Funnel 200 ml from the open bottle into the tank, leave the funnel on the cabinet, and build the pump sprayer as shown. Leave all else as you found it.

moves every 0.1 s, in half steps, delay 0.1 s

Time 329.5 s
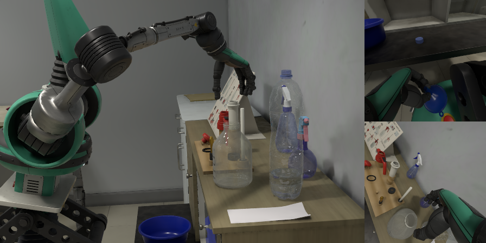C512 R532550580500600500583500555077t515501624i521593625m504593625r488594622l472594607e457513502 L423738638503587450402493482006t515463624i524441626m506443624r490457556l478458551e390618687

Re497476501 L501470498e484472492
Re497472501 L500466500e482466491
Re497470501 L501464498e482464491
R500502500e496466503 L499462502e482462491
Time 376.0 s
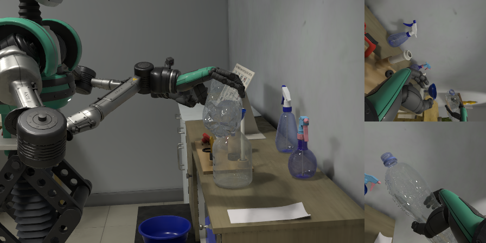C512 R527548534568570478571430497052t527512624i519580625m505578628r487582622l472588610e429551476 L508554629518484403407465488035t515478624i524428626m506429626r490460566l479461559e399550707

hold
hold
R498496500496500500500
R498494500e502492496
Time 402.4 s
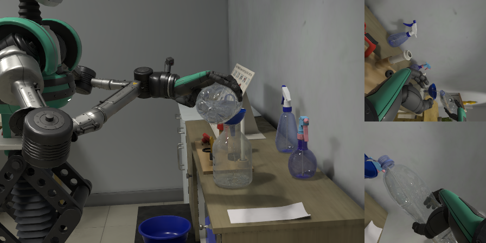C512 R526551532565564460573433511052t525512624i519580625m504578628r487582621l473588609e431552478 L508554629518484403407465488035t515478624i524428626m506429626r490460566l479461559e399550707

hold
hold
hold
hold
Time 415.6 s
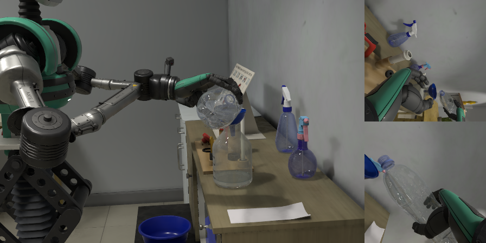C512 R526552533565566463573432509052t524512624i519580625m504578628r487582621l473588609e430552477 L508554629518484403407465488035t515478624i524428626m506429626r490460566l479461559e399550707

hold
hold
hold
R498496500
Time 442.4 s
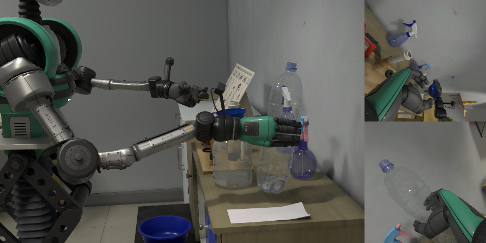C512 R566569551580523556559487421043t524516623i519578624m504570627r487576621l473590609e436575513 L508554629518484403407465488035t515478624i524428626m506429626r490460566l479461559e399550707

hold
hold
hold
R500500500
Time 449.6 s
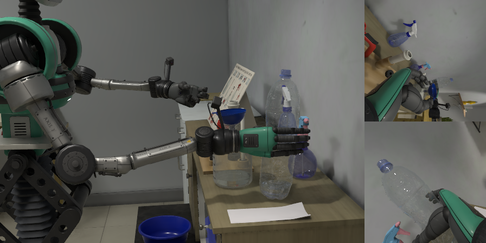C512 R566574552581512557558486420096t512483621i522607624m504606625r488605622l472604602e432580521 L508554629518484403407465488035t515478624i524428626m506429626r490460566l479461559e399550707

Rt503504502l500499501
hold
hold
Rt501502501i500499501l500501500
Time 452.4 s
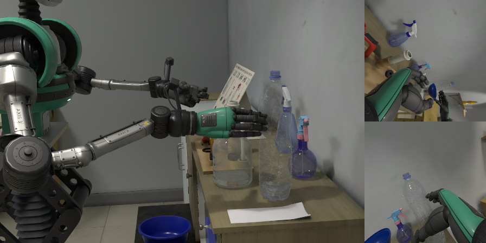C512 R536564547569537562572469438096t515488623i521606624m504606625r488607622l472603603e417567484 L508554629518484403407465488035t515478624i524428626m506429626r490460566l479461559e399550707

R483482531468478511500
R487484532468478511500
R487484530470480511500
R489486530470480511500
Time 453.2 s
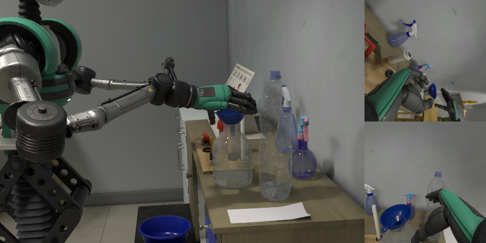C512 R530559559545571554589460479096t515488623i521606624m504606625r488607622l472603603e429548474 L508554629518484403407465488035t515478624i524428626m506429626r490460566l479461559e399550707

R499490534470478509500e542470509
R501490532470478509500
R501490532470478511500
R501488532472478511500
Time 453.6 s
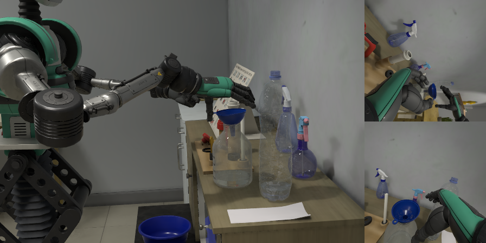C512 R529558566532585543593464502096t515488623i521606624m504606625r488607622l472603603e438542477 L508553629518484403407465488035t515478624i524428626m506429626r490460566l479461559e399550707

R501490532472478509500
R503490530470478509500
R505490530470478509500
R505490530472478509500
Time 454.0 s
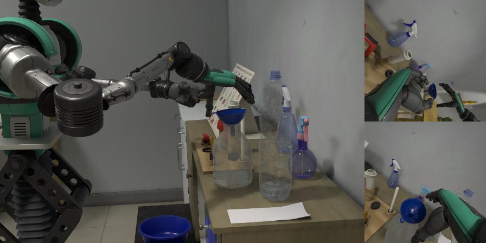C512 R529557572521594527593473524096t515488623i521606624m504606625r488607622l472603603e447538483 L508554629519484403407465488035t515478624i524428626m506429626r490460566l479461559e399550707

R505490530472476509500
R505488528472476511500
R507488526472478509500
R507488524474480507500
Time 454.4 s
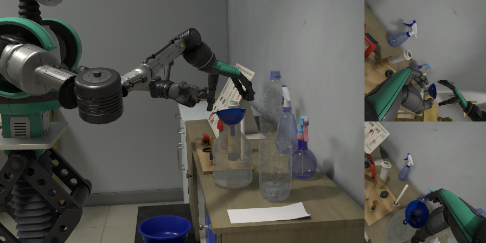C512 R529555577511599510588486544096t515488623i521606624m504606625r488607622l472603603e456534491 L508554629519484403407465488035t515478624i524428626m506429626r490460566l479461559e399550707

R505490520478482507500
R502494512486490506500
hold
hold
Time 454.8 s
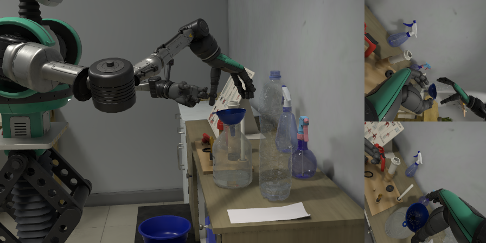C512 R530553580507600497584496554096t515488623i521606624m504606625r488607622l472603603e462530499 L508554629518484403407465488035t515478624i524428626m506429626r490460566l479461559e399550707

hold
hold
hold
R502500500
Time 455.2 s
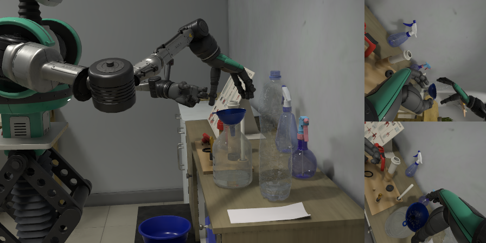C512 R530553580507600497584496554096t515488623i521606624m504606625r488607622l472603603e462530499 L508554629518484403407465488035t515478624i524428626m506429626r490460566l479461559e399550707

hold
R500500500
hold
hold
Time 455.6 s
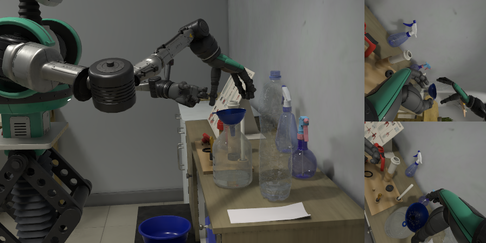C512 R530554580507600497584496554096t515488623i521606624m504606625r488607622l472603603e462530499 L508554629518484403407465488035t515478624i524428626m506429626r490460566l479461559e399550707

R502520498504498500500
R506540498508498500500
R504550496
R502542498504500500500
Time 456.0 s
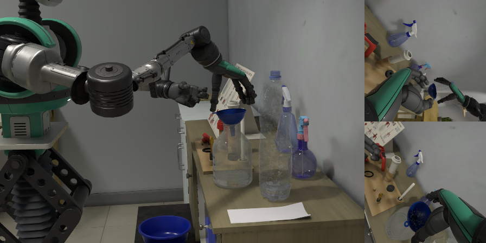C512 R531559580506600501583494555096t515488623i521606624m504606625r488607622l472603603e461532498 L508554629518484403407465488035t515478624i524428626m506429626r490460566l479461559e399550707

R500526500
hold
hold
Rt500504501i500497501m500496500r500497500l500497502
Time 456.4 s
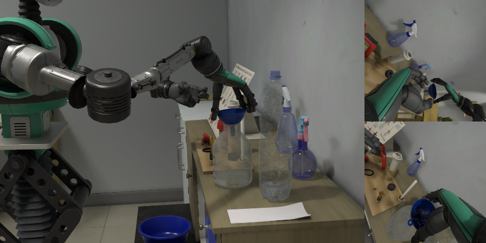C512 R531564580506600502583494555096t515488623i521606624m504606625r488607622l472603603e460535497 L508554629518484403407465488035t515478624i524428626m506429626r490460566l479461559e399550707

Rt500510501i500492501m500491500r500491500l500493504
Rt500514501i500489501m500487500r500488500l500490505
Rt500513501i500487500m500487500r500489500l500491504
Rt500500501i500501500m500501500r500495500l500498501
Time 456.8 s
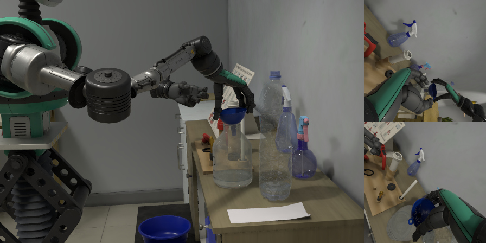C512 R531563580506600502584494555088t515495624i521598626m504598625r488599622l472597606e460535497 L508554629518484403407465488035t515478624i524428626m506429626r490460566l479461559e399550707

Rt500502501i500500501m500503500
Rt500503501i500499502
Rt500510501i500493501m500496500r500497500l500499501
hold
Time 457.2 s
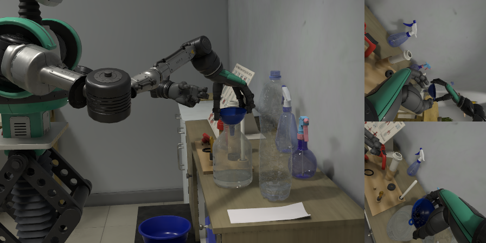C512 R531563580506600502584494555083t515498626i521596626m504597625r488594622l472595607e460535497 L508554629518484403407465488035t515478624i524428626m506429626r490460566l479461559e399550707

Rt500511500i500494500
Rt500510500i500493500m500498500
R500496500t500510500i500492500m500497500l500499500
R500482500i500491500m500495500r500498500l500498501e504486500
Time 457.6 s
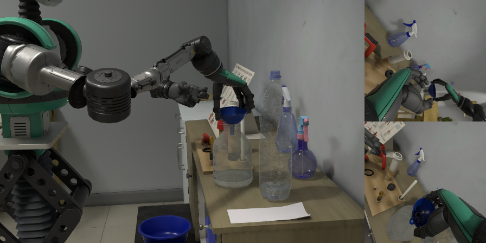C512 R531563580506600502584494555076t515503626i521594626m504594625r488591622l472593608e460535497 L508554629518484403407465488035t515478624i524428626m506429626r490460566l479461559e399550707

R500464500t501510500l500498501
R500454498t501511500i500492501m500495500r500497500l500498501
R498452500t501512500m500495500l500497501
R500454500t500512500i499492501m500494500r500497500
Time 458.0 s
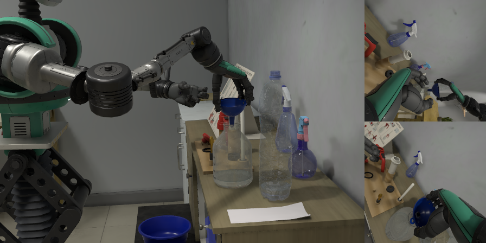C512 R531556580507600502584494555073t515504625i521592625m504592625r488589622l472590609e461532497 L508554629518484403407465488035t515478624i524428626m506429626r490460566l479461559e399550707

R500460500
R500474500
hold
hold
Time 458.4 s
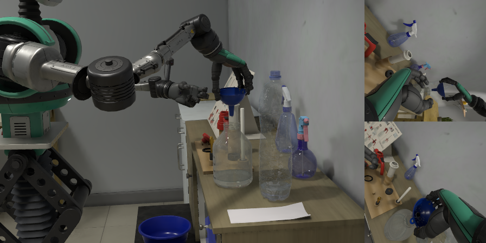C512 R531550580506600502583494555072t515504625i521591626m504591625r488588622l472588609e462529498 L508554629518484403407465488035t515478624i524428626m506429626r490460566l479461559e399550707

hold
R496500500512502504500
R492500502524504507500
R488500502534506507500
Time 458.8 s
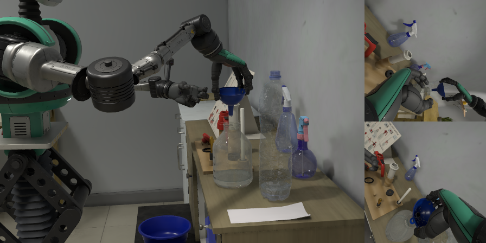C512 R531550580505600504584493554072t515504625i521591626m504591625r488588622l472588609e462529498 L508554629518484403407465488035t515478624i524428626m506429626r490460566l479461559e399550707

R486502502536506507500
R486502500538506509500
R486502504538504509500
R486502504538504509500
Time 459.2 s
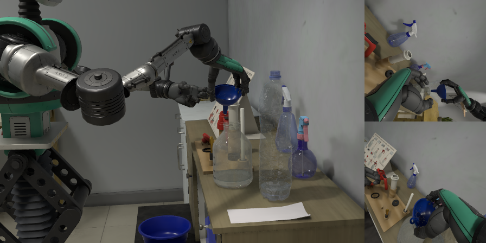C512 R528550581499595532587485547072t515504625i521591626m504591625r488588622l472588609e457535493 L508554629518484403407465488035t515478624i524428626m506429626r490460566l479461559e399550707

R486504504538504509500e471522475
R486504504538506509500
R486504502538506507500 L500498498502500498500t500502500i500498500m500497500
R486504504538506507500 L502492488510498496500t500503500
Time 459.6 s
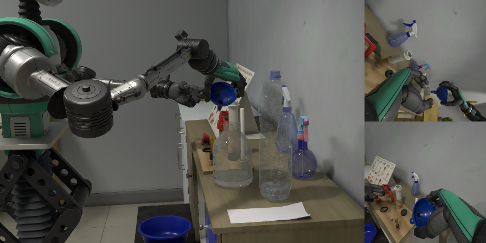C512 R525550583494585553589481540072t515504625i521591626m504591625r488588622l472588609e451540487 L508554629518484403407465488035t515478624i524428626m506429626r490460566l479461559e399550707

R486504504536506509500 L505486476518496493500
R488504504530504507500 L507484474518496493500
R492504502524502505500 L505488478516496493500
R494504502520502505500 L505488480516498493500
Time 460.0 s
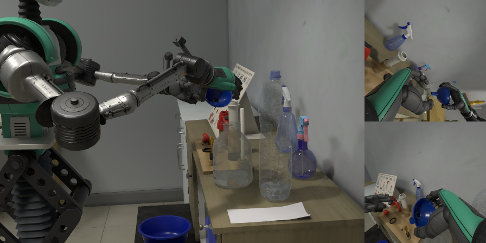C512 R522550584492567573592477531072t515504625i521591626m504591625r488588622l472588609e445545484 L509552625520494402406471483040t515481624i524426626m506426626r490460566l479461559e403543710

R492502504518502505500 L503488482514498492500
R492502504516502505500 L503488482512498494500
R494502502516502505500 L502492488512498496500
R494502502516502505500 L504492494512496496500
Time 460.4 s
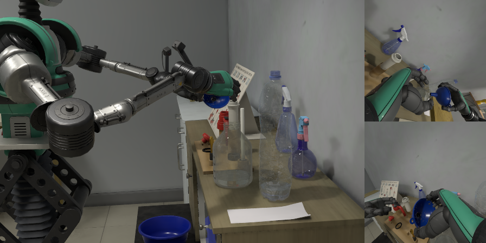C512 R520550585491558581594477527072t515504625i521591626m504591625r488588622l472588609e442548483 L510550621521502402405477479040t515481624i524426626m506426626r490460566l479461559e410531712

R494502502514502502500t499513500 L502494492512496496500
R494502502514502502500 L502494488512496496500
R492502504520504505500 L505492482514496494500
R488504506530504507500 L505490478518496493500
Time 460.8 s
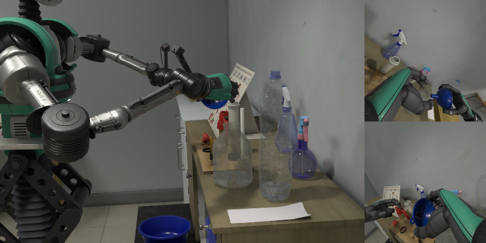C512 R519550586491548587595477523072t515504625i521591626m504591625r488588622l472588609e439551483 L511548619524510403405482474040t515481624i524426626m506426626r490460566l479461559e414521712

R486506506536504509500 L505492484514498494500
R484506505538504509500
R484506509538506509500
R484506509538506507500
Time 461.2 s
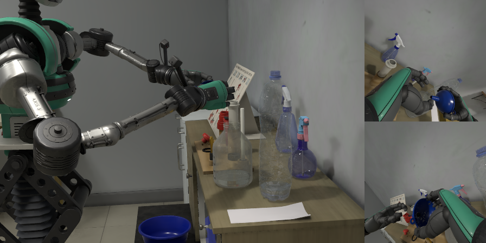C512 R516551587492525597597479514072t515504625i521591626m504591625r488588622l472588609e433558484 L512547616526516405405487472040t515481624i524426626m506426626r490460566l479461559e418515711

R486506510534504507500
R488506508530504507500
R492504504520504505500
R496502502510502502500
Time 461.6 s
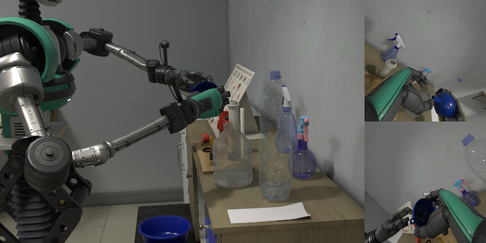C512 R514551589494502600598483506072t515504625i521591626m504591625r488588622l472588609e425570491 L512547616526516405405487472040t515481624i524426626m506426626r490460566l479461559e418515711

R500498500
hold
hold
L501506482498504500500
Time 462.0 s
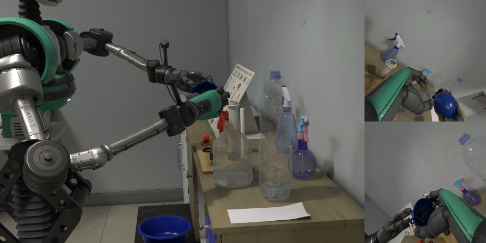C512 R514551589495499600598483505072t515504625i521591626m504591625r488588622l472588609e424572493 L512547616526516405405487472040t515481624i524426626m506426626r490460566l479461559e418515711

L503514464496506500500t500496500i500504500m500504500
L506516454496506500500i500502499m500502499e539510481
L506514454496504500500t501492499i500505499m500504499r500500499l500500499e541508477
L503510456t500499500i500501500m500501500r500501500l500500501
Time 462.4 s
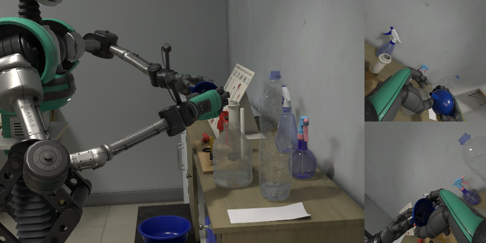C512 R514551589495500600598483505072t515504625i521591626m504591625r488588622l472588609e424572493 L513550609522514403404486476034t515478624i524428625m506428625r490460566l479461559e423517709

L499508462t500496499i500503500m500503499r500500499l501500500
L499500478t500501500i500501500m500501500r500500501l500500501
L498500492t500497500m500502500r500499500
Lt500493499i499503500m500503500r500500498l500500498
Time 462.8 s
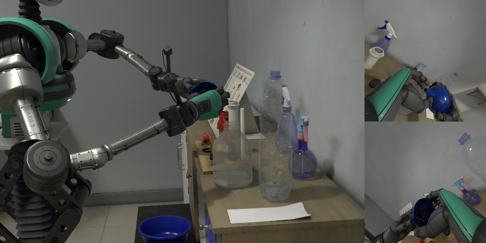C512 R514551588495500600598483505072t515504625i521591626m504591625r488588622l472588609e424572493 L513551603522513403404486476029t515475624i524431625m506430625r490460566l479461559e429517706

Lt500500501i500500501m501500500r499500500l501500500
Lt500496499i500503499m500502499r500500499l501500499
L500498500t500499501i500503500m500504501r500500501l500500501
Lt500497501i500505500m500504501
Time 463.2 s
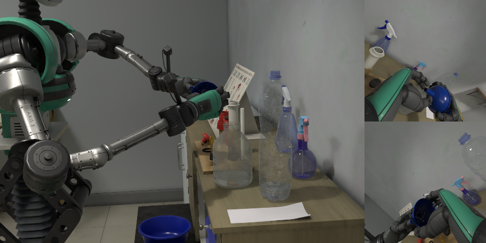C512 R514551589495500600598483505072t515504625i521591626m504591625r488588622l472588609e424572493 L513551603522513403404486476024t515471624i524433625m506432624r490460565l479461559e429517706

Lt500498501m500504501r500500501
Lt500496500i500504500m500505500
Lt500494500i500505500m500506500
Li500505500m500506500
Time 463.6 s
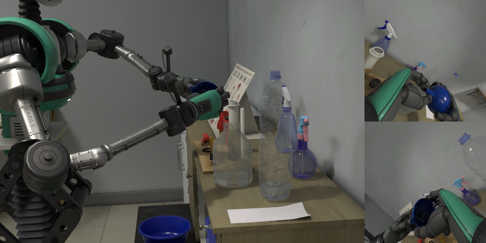C512 R514551589495500600598483505072t515504625i521591626m504591625r488588622l472588609e424572493 L513551603522513403404486476015t515468625i523438625m506438626r490460566l478461559e429517706

Lt499500500i500505500m500506500
Li500506500m500506500
Lt500501499i500500499m500506499
Lt501495499i500502499m500501499
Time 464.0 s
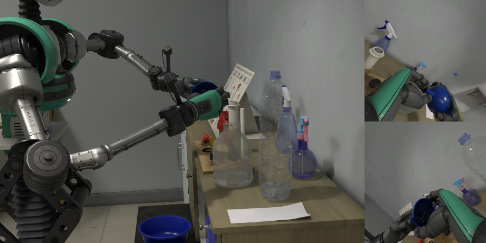C512 R514551589495500600598483505072t515504625i521591626m504591625r488588622l472588609e424572493 L513551603522513403404486476009t515468625i524443626m506445626r490460566l478461559e429517706

Lt501488497i499503498m500502498r500500499l501500499
Lt501484495i499507498m500503497r500500497l501500497
Lt501488496i499506498m500503498
Lt502490497r500500497
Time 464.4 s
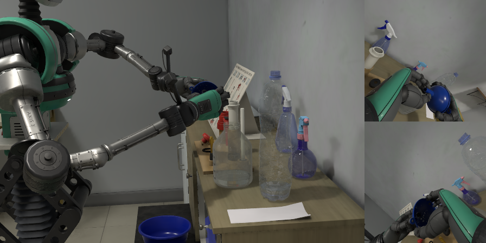C512 R514551589495500600598483505071t515504625i521591626m504591625r488588622l472588609e424572493 L513551603522513403404486476005t514464624i524442625m506446624r490460564l479461558e429517706

Rt501512500i499492500m501495499 Li498507498r500500497l501499497
hold
Lr500500497
Rt500509501i499495501m501496500 Lr500500497l500500498
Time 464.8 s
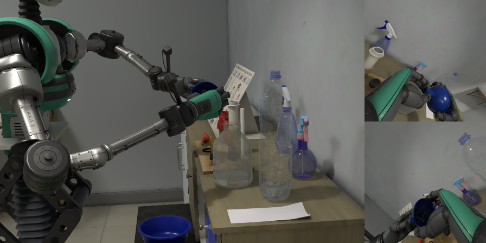C512 R514551589495500600598483505071t515505625i520590625m504591625r488587622l472588609e424572493 L513551603522513403404486476005t515464624i524442626m506446624r490460561l479460554e429517706

Rt500503500i500498500m500499500r500499500
Rt500499500i500501500m500501500r500501500
Rt500499500i500501500m500501500r500502500l500502500 Lr500499498l500499498
Rt500499500i500502500m500502500r500503500l500502499
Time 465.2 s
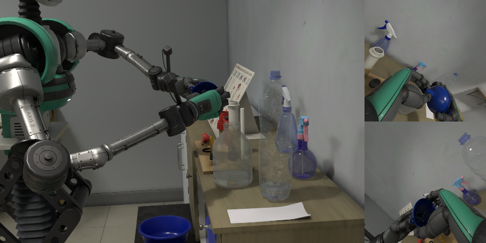C512 R514551589495500600598483505074t515503625i521592625m504592625r488588622l472589609e424572493 L513551603522513403404486476005t515464624i524442626m506446624r490460558l479460553e429517706

Rt500498500i500502500m500502500r500503500l500503499
Rt500495500i500505500m500506500r500507500l500507497
Rt500488499i500511499m500511500r500511500l499513495 Lr499499499l500499500
Rt500487498i500511499m500512500r500514500l500510496
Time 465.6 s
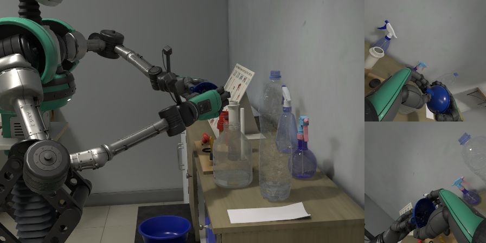C512 R514551589495500600598483505082t515499625i521596625m504596625r488594622l473592608e424572493 L513551603522513403404486476005t515464624i524442626m506446624r490459557l479459551e429517706

Rr500511499
Rl499507496 Li499508497r500498499
Rt500499500 Lt502489497
Rr500501500 Lm500503499
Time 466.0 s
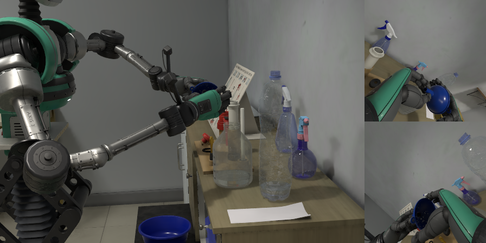C512 R514551589495500600598483505096t515488623i521606624m504606625r488606621l472602603e424572493 L513551603522513403404486476005t515464624i524442626m506446624r490458556l478458551e429517706

hold
Rl500500501 Lt502488496
hold
R500500496
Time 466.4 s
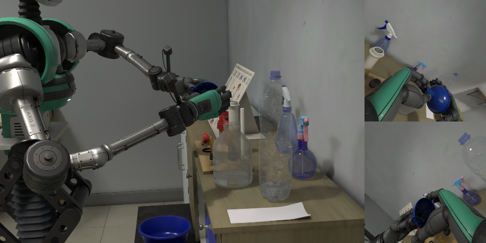C512 R514551589495500600598483505096t515488623i521606624m504606625r488607621l472605602e424572493 L513551603522513403404486476005t515464624i525442625m506446625r490457556l478458551e429517706

R499500478 Lt502488496i497509497
R499500456l500502499
R500500440500504500500e475494479
R500504438500512502500 Lt502487496
